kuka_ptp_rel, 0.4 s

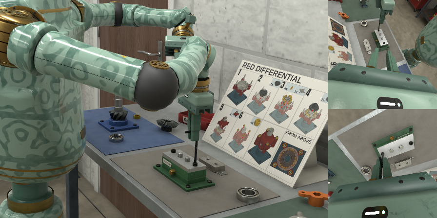R joints 82 20 -82 99 115 -114 -88, 441 -43 138, 1 2 -100, -39 92 2, 6. L joints 87 74 -82 115 148 -70 -40, 411 209 255, 3 -77 -64, -100 -3 0, 22. Torso joints 371. Base. Camera 390 -1222 540, -2 96 -27, 100 3 3

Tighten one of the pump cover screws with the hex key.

R: PTP_REL {A1 5.25, A2 -1.28, A3 -6.56, A4 -0.94, A5 0.36, A6 6.46, A7 38.68}
R: GRIP(0.3)
